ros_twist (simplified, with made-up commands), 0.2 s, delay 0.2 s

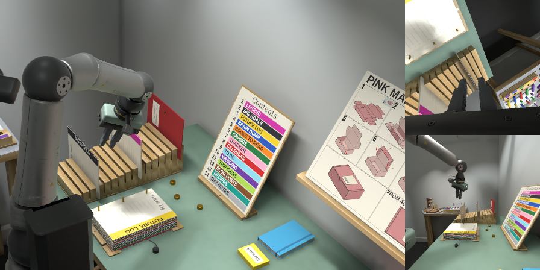R 308 -323 255, 35 24 -90, 29 89 35, 17. Camera -1069 356 1282, 68 -49 -54, -56 -83 6

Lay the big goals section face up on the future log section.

twist: {linear: {x: 0.202, y: 0.014, z: -0.018}, angular: {x: -0.57, y: 0.55, z: 0.63}}
gripper: {position: 0.017}
